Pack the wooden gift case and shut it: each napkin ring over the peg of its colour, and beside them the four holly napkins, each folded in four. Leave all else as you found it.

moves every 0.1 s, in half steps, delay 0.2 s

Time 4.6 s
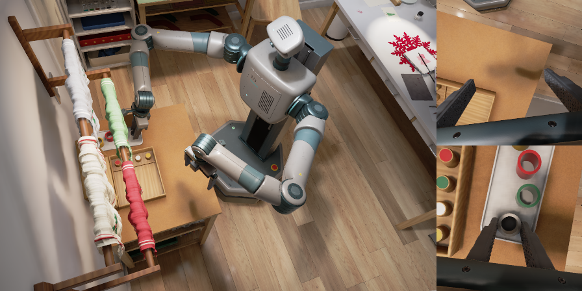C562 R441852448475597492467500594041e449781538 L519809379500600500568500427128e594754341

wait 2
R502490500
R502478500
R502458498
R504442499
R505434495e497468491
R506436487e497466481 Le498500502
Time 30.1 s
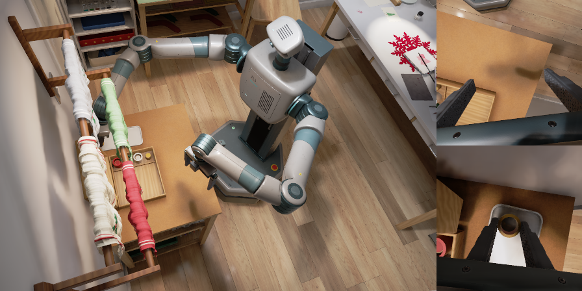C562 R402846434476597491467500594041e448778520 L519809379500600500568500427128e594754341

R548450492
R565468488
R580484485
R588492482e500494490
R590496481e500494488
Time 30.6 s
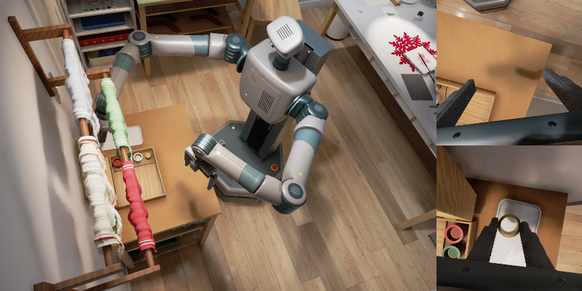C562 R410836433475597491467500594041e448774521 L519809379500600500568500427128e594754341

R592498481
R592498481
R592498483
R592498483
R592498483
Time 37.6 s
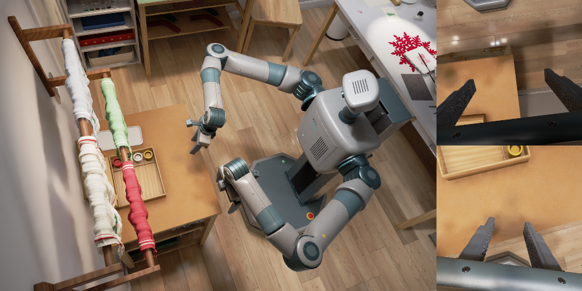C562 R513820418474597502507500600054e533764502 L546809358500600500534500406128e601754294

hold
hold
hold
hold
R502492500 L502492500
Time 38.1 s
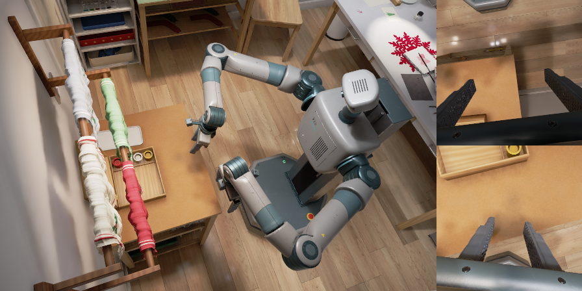C562 R512820419474597502507500600054e533764502 L546809358500600500534500406128e600754295

R502482500e498486498 L502482500e498486502
R502464500e498468498 L502464500e498468502
R502448500e498452498 L502448500e498452502
R504434501e498442498 L504436501e497444504
R502430500e501440496 L502430500e497442504
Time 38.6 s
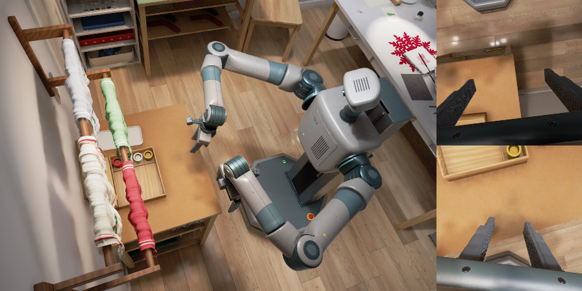C562 R512816419474597502507500600054e533759502 L546804358500600500534500406128e601749294

R502438500e499446496 L502438500e497446504
R502442500e499448496 L502442500e497448504
R502448500e498452498 L502448500e498452502
R502446500e498450498 L502446500e498450502
R502444500e498448498 L502444500e498448502
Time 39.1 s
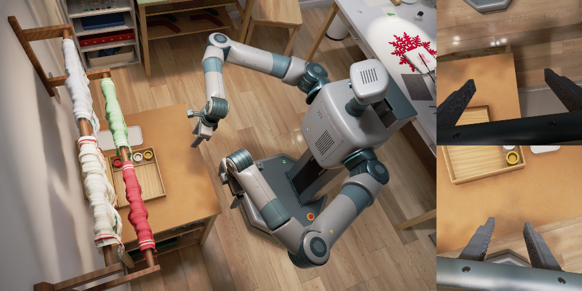C562 R512803419474597502507500600054e533747502 L546791358500600500534500406128e601737295

R502442500e498446498 L502442500e498446502
R502440500e498444498 L504442501e498446502
R502446500e498448498 L504446501e498448502
R502456500e498454498 L502456500e498456500
R504474501 L502472500e498472500
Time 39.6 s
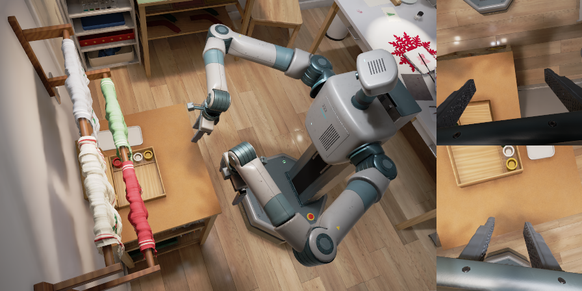C562 R512791419474597502507500600054e533735502 L546780358500600500534500406128e601725295

hold
hold
hold
hold
hold
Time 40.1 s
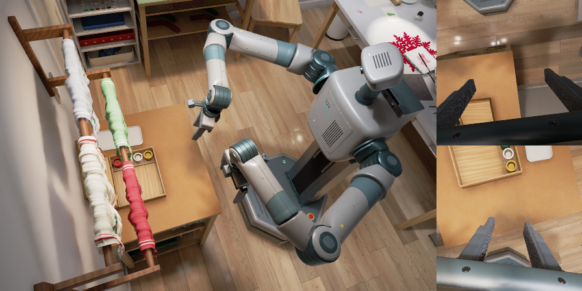C562 R512788419474597502507500600054e533732502 L546777358500600500534500406128e601721294

R502496500
R500494500 L502496500
R498488502496502501500 L495490503501496504500
R494478501491506503500 L489482506505490509493
R485460504485512506500 L478466513510482516500
R479446507478516509500 L469454515513476520487
R472434508474518510500 L461444518514470525500
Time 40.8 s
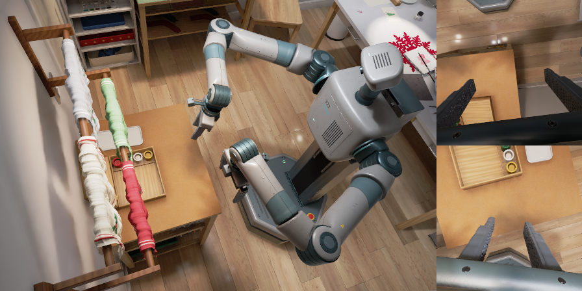C562 R511786419473596500509503600054e533731504 L544775359497600501537502407121e601720294

R470430509472520512500 L456442519514468527494
R470428509472520512500 L454440521516466527500
R470428509472520512500 L454438519516468527494
R470426507472520512500 L454436519518468527500
R468426509472522512500 L454436519515468529495
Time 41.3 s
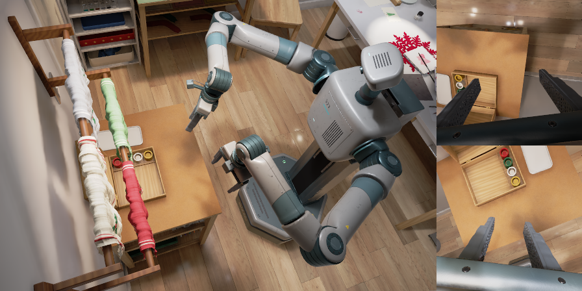C562 R505771421464592484523525594054e536728514 L535763363477597509556521420103e603717293

R468426507472522512500 L454436519515466529500
R468426509472522512500 L455436517515466529494
R468426509472520512500 L455436517518468527500
R470426509472520512500 L455436515518468527494
R470426509472520512500 L455436515516468527500e498476512
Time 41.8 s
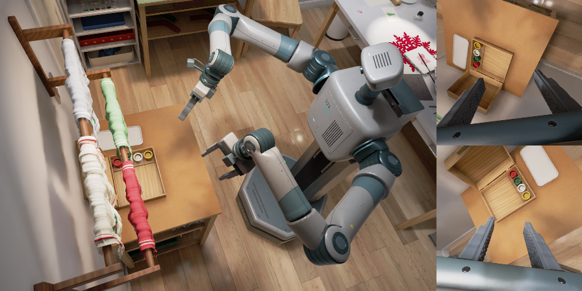C562 R498758422455585474533543584054e539726521 L525751367457590512566540436092e604713294

R470426509472522512500 L455436515515466529494e496476513
R470424511472522512500 L457434515515466529500
R470424511471520513497 L457434515515466529495
R468424511471520513500 L457434513515468529500
R468426511472520512500e510492516 L457434513515468529494
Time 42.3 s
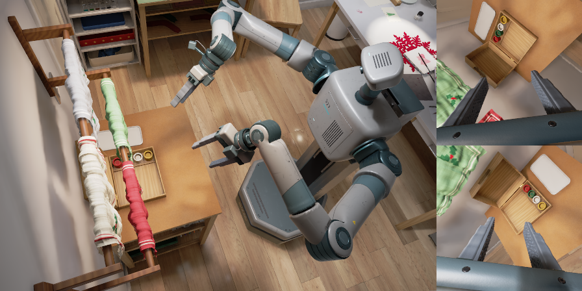C562 R490741425443574464541564566051e542725526 L514736370436577508569561461075e603708297

R468424511472522512500 L457434513515468529500
R470424511472522512500 L459434514516468527494
R472424512472520512500 L460434510515466529500
R469424513472520512500 L460434510515466529494
R469422513471520513500 L460434510515466529500
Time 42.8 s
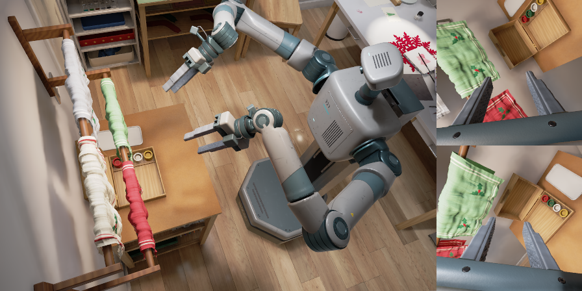C562 R484727427432562460543577547051e544723529 L506724373423564500563576482063e599704303

R469424513471522513500 L460434512515468529495
R472426512472520512500 L462436510516468527500
R474430510474518510500 L466440507514470525500
R481444507480514509500 L475452504511476520500
R489460504487510506500 L485466504508484515500
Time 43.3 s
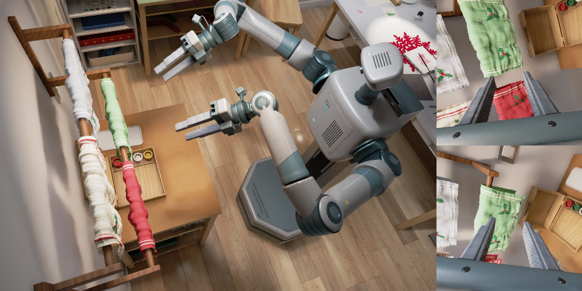C562 R477712430422548460542588523051e544722529 L497711375413548487548588505052e594700313

R496478501493506505500
hold
hold
hold
L502498498
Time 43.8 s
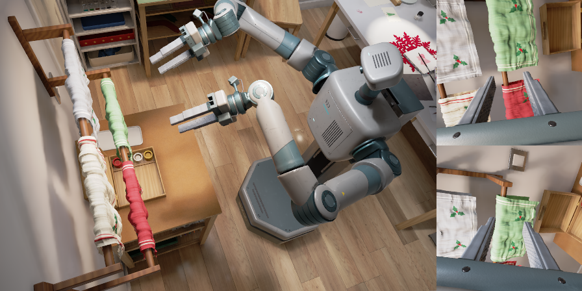C562 R474706431418542461540591514051e544722528 L494706376411542481540591513052e593699316

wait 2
Re500496500 Le498498500
R504498499e500492502 L505500497e498494498
Re499490504 Le496492497
Re499490504 L504500499e494492497
Re499488506 Le492490497
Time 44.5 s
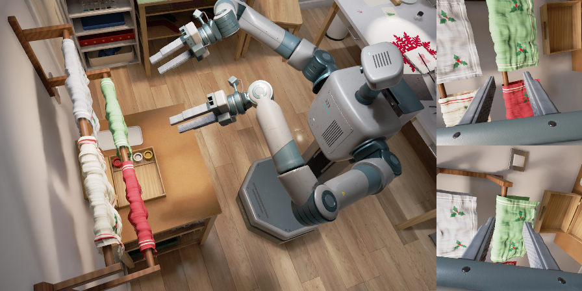C562 R474706431418542461540591514051e544720529 L493706376411542481540591513052e593698316

R502500498e499486506 Le493488495
Re501484508 Le491484494
Re501480508 Le491484492
Re501478508 Le491482492
Re501478508 Le491482492
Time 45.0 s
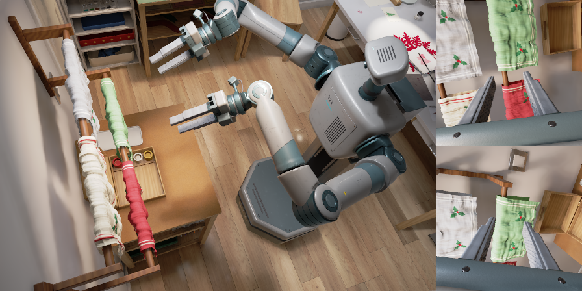C562 R474706431418542461540591514051e545717531 L493706376411542481540591513052e591694315

Re501478508 Le491480494
Re503476509 Le491480494
Re503476509 Le491480494
Re503474509 Le491480494
Re503474509 Le491480494
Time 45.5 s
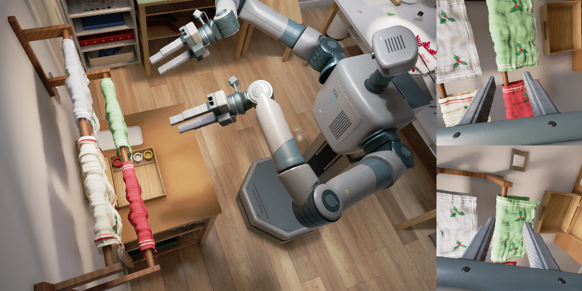C562 R474706431418542461540591514051e545712534 L493706376411542481540591513052e590689313

R504498499e503472509 Le491478494
Re503474507 Le492480497
Re503476505 Le492482497
Re501480504 Le494484499
Re502482502 Le494486499
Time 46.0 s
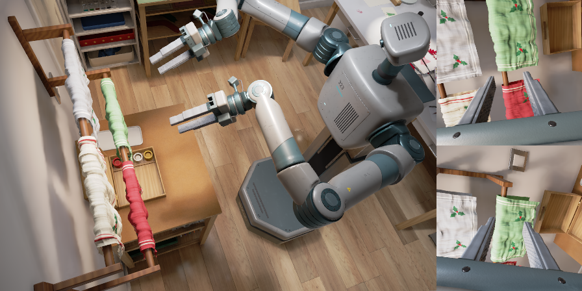C562 R474706431418542461540591514051e546706536 L493706376411542481540591513052e589684312

Re500484500 L504498499e494490499
R504496499 Le496490499
L504496499
Re498492498 Le498498502
hold
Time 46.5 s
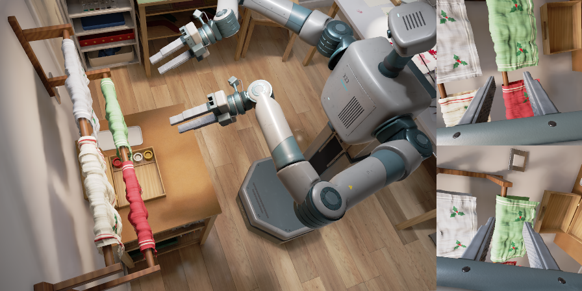C562 R474706431418542461540591514051e547702537 L493706376411542481540591513052e588681311

hold
hold
R495496495501500496500 L495496495503500496500
R484494489501500492503 L483496493503500492500
R464494482505500485500 L462496488507500485500
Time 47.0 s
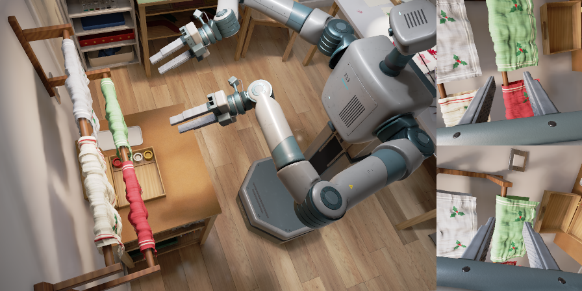C562 R474706431418542461540591514051e547701537 L493706376411542481540591513052e588681311

R448496473508500479503 L444496485508500479503
R436496469511500473500 L430496480511500473500
R429496466511500469503 L424496479511500469503
R429494466511500469500 L424496479511500469500
R429496466511500469500 L424494479511500469503
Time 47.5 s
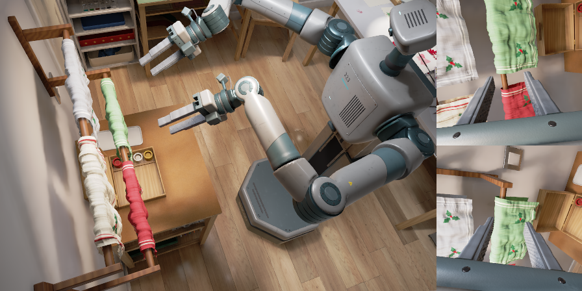C562 R464706427425554463552584518058e541696526 L483706373418555483552584518058e586679316

R433502467509500471500 L428500482511500473500
R434508469508500475500 L430508480510500475500
R440522472507500481500 L436522481507502481500
R445530475506500487503 L442532480505500485500
R459532481504502490500 L458532485
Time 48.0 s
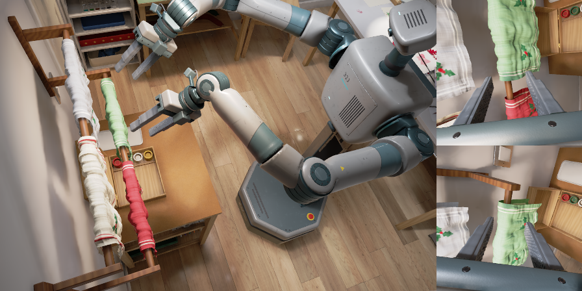C562 R449707421439572467569569523058e534690506 L466707369432572488569569524061e579677330

R474526488 L471526489503500496500
R489514494 L489516492
R498504498 L499506494500500500500
hold
hold
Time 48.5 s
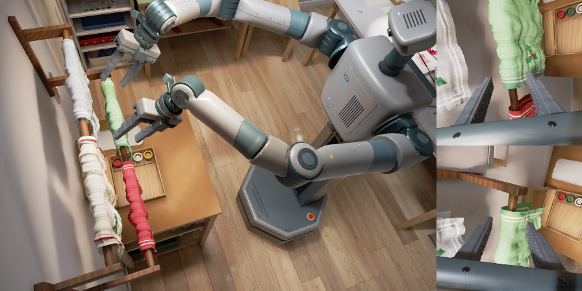C562 R441713418443576469573564524061e532690499 L458713367436576490573564525061e577680337

hold
hold
hold
hold
hold
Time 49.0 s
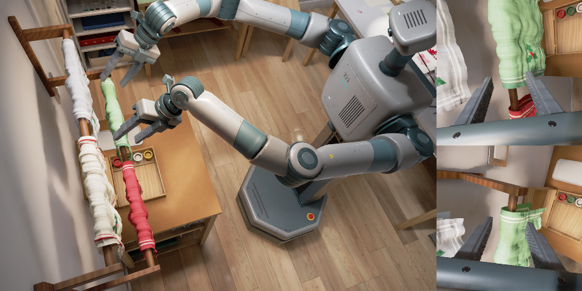C562 R441713418443576469573564524061e532691499 L458713367436576489573564525061e577680337

hold
hold
R504496499 L506494499
L508494499
hold
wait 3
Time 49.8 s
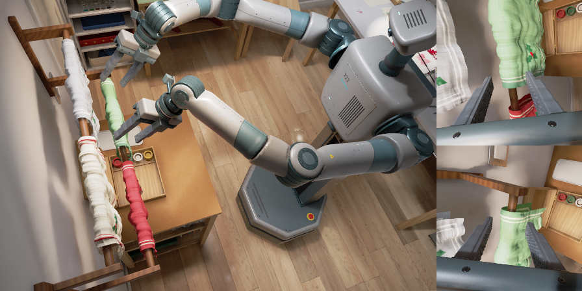C562 R441713418443576469573564524061e532691499 L458713367436576489573564525061e577680337

R502500498 L503500496
R498504498 L501504496
R495510495 L495512495
R489516492 L491520494
R485520491 L487524492
R485522493 L487524492
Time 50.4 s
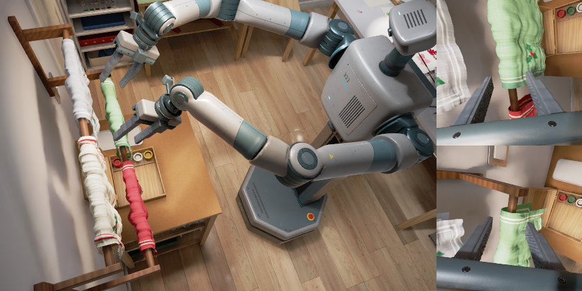C562 R439715417443576469573564524061e532691498 L457715366436576489573564525061e576681338

R489518494 L489520494
R492512497 L494514497
hold
R502500498 L505500497
hold
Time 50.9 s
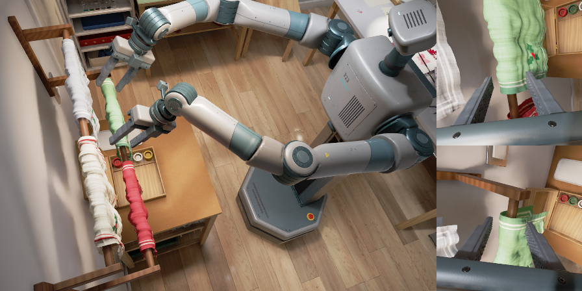C562 R436719416443576469573564524061e532693496 L454719366436576489573564525061e575683340

R505498497500500500497 L505498497500500500497
hold
R504498499500500500497 L504498499500500500497
hold
R504496499502500500497 L506496499500500500497
